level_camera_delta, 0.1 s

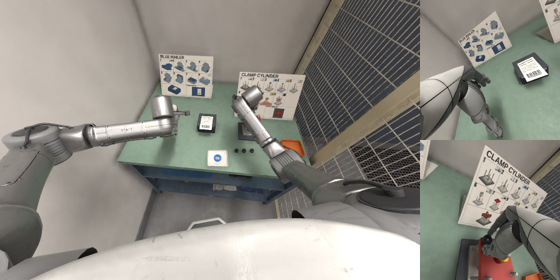R 236 615 641, -2 100 0, 52 1 85, 14, tips 15 30 135, 16 72 136, 6 47 80, -11 44 71. L -173 547 494, 0 100 0, 16 0 -99, 104, tips 9 10 133, 25 -112 135, 6 -113 135, -11 -113 131. Base. Camera 755, 0 82 58, 100 0 0

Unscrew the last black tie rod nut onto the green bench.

R499500501500546498486t500505500i500495499m500500500r500500499 L500500500500500500500 B500500500
